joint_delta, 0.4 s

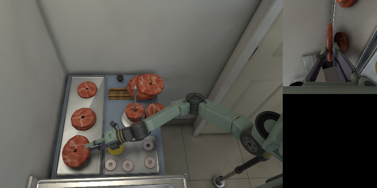R joints 19 61 -80 105 -153 46 127, 768 453 84, 56 74 -37, -23 -30 -93, 15. Torso joints 607. Base. Camera 388 591 1089, 33 -43 -84, -75 -66 4

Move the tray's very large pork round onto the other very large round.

R528524538582495574539495 B500500500
